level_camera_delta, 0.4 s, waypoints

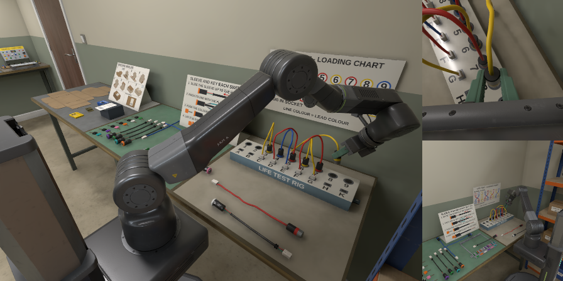R 455 463 672, -27 82 50, 88 0 47, 22. Base. Camera 605, -1 51 86, 100 2 0

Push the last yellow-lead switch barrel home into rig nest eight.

R504541493518500510478 B500500500
